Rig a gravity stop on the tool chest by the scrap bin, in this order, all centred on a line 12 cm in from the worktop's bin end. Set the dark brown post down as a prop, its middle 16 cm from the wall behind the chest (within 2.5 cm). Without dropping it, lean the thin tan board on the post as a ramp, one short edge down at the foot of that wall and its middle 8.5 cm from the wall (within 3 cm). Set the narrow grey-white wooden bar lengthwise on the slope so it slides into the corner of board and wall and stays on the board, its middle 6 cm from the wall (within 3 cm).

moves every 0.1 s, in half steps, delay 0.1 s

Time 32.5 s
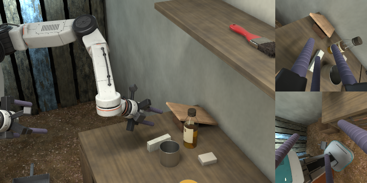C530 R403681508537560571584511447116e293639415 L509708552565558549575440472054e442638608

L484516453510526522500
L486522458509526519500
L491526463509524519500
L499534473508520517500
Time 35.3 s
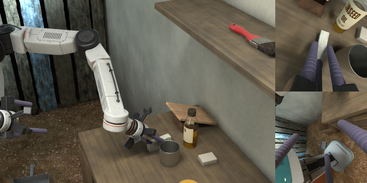C530 R403681508537560571584511447116e293638415 L513731543562569536574464443028e442652605

L502460501e503480517
L507434508498500504500e503464532
L515418520497502505500e503454546
L526414534496504509500
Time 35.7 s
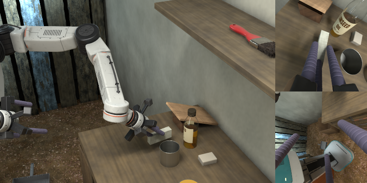C530 R403682508537560571584511447116e293639415 L514721545562571535574464443028e443647608

L534422546495506511500
L545438556493508515500
L555454563492508516500
L565474570492508516500
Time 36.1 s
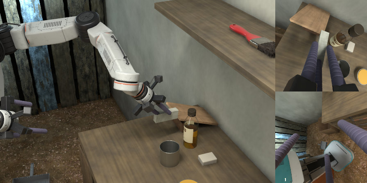C530 R402681508537560571584511447116e293638415 L522704556556578529574469440028e443638621

L569496570492508516500e498518547
L570514568492508518500
L571528566492508518500
L569534561493508515500
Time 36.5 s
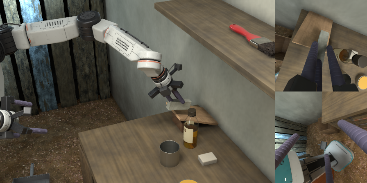C530 R403681508537560571584511447116e293639415 L537704572546587520574475438028e442640630

L563540558496506514500
L550540543496504509500
L536538528497504505500
L520528514498502504500
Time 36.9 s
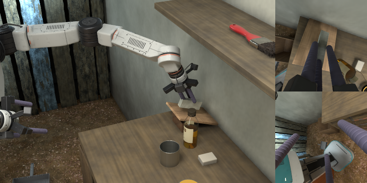C530 R403681508537560571584511447116e293639415 L549712584538591515574480436028e443646627

L508512502
hold
hold
hold
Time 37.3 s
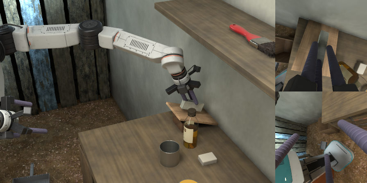C530 R403681508537560571584511447116e293639415 L551715585537592514573480435028e443649625

hold
L503510499
L505518498
L505520498
L503518497501500498500
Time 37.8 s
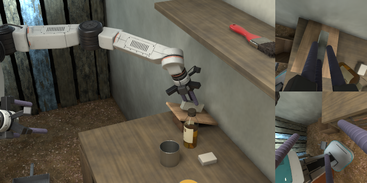C530 R403681508537560571584511447116e293639415 L551716586537592514574480435028e443650624

L503516499
L503512499
hold
hold
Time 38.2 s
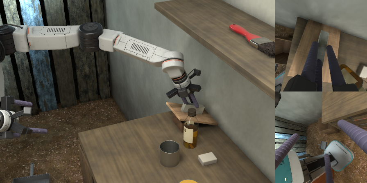C530 R403681508537560571584511447116e293639415 L552719586538592514574480435028e443651624

hold
hold
L501502498500500500523
hold
hold
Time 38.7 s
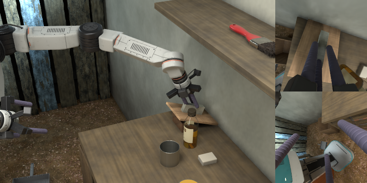C530 R403681508537560571584511447116e293639415 L552719586538592514573480435030e443651624

hold
L499500497
L490486493
L479470488
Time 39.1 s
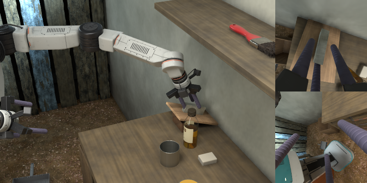C530 R403681508537560571584511447116e293639415 L551719586538592514573480435051e443651624

L464456483
L451448477
L439450474e491470549
L433458473e490474546
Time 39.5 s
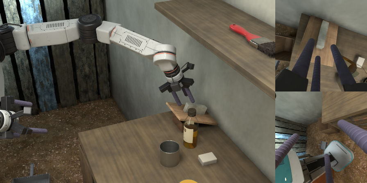C530 R403681508537560571584511447116e293639415 L542708582538591514573479435051e442645632

L436470472e492482536
L441478475
L453488478
L467494485
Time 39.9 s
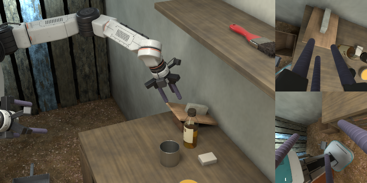C530 R403681508537560571584511447116e293639415 L529701577538591514573479435051e440640640

L483500490
hold
hold
hold
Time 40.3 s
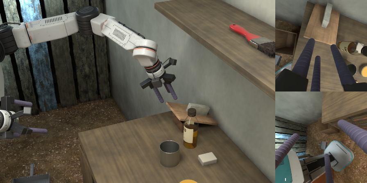C530 R403681508537560571584511447116e293639415 L525701576538591514573480435051e440638641

hold
hold
hold
hold
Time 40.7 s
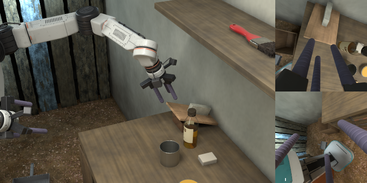C530 R403681508537560571584511447116e293639415 L525701576538592514573480435051e440638641

hold
hold
hold
hold
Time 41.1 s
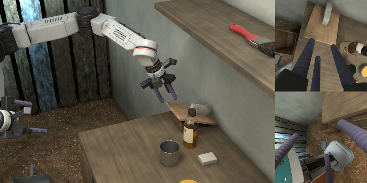C530 R403681508537560571584511447116e293639415 L525701576538592514573480435051e440639641

hold
hold
hold
hold
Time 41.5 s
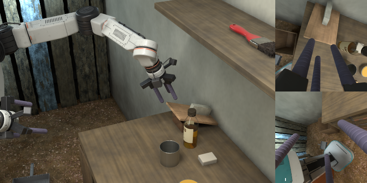C530 R403681508537560571584511447116e293639415 L525701576538592514573480435051e440639641

hold
hold
hold
hold
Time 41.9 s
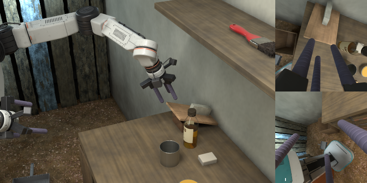C530 R403681508537560571584511447116e293639415 L525701576538592514573480435051e440639641

done
